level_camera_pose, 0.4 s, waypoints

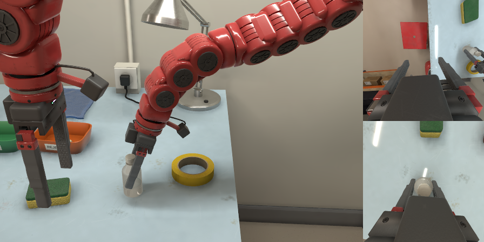R -123 535 697, -34 94 -3, -11 0 99, 44. L -187 334 431, 0 100 0, 6 0 100, 80. Camera 589, 0 48 88, 100 0 0
R469634424466594497489500599044 L453584358500600500506500600080

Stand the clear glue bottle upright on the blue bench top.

R469626424466594496489500599038 L453583358500600500506500600080
